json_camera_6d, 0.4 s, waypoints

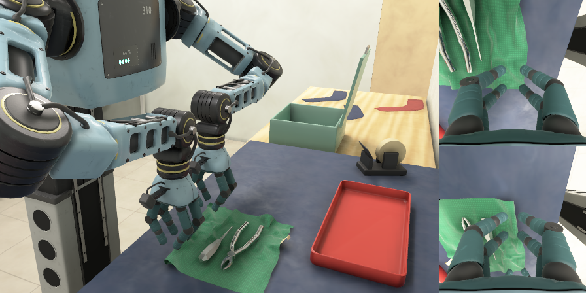R -87 173 778, -1 94 35, -88 -18 43, 16, tips 19 -16 131, 19 16 131, -19 15 131, -19 -16 131. L -20 123 919, -1 94 35, -91 -16 39, 22, tips 19 19 131, 19 -19 131, -19 -19 131, -19 19 131. Base. Camera 485, 1 -94 -35
{"right": {"position": [-0.087, 0.173, 0.778], "rotation": [-0.468, 0.306, -0.829, -0.884, -0.177, 0.434], "gripper": 0.016, "thumb": [0.019, -0.016, 0.131], "index": [0.019, 0.016, 0.131], "middle": [-0.019, 0.015, 0.131], "ring": [-0.019, -0.016, 0.131]}, "left": {"position": [-0.020, 0.123, 0.919], "rotation": [-0.421, 0.316, -0.850, -0.907, -0.155, 0.392], "gripper": 0.022, "thumb": [0.019, 0.019, 0.131], "index": [0.019, -0.019, 0.131], "middle": [-0.019, -0.019, 0.131], "ring": [-0.019, 0.019, 0.131]}, "base": [0.000, 0.000, 0.000]}

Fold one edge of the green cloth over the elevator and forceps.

{"right": {"position": [-0.087, 0.203, 0.794], "rotation": [-0.417, 0.317, -0.852, -0.909, -0.160, 0.386], "gripper": 0.015, "thumb": [0.019, -0.016, 0.131], "index": [0.019, 0.016, 0.131], "middle": [-0.019, 0.016, 0.131], "ring": [-0.019, -0.016, 0.131]}, "left": {"position": [-0.022, 0.153, 0.932], "rotation": [-0.421, 0.318, -0.849, -0.907, -0.156, 0.392], "gripper": 0.022, "thumb": [0.019, 0.019, 0.131], "index": [0.019, -0.019, 0.132], "middle": [-0.019, -0.020, 0.132], "ring": [-0.019, 0.019, 0.131]}, "base": [0.000, 0.000, 0.000]}
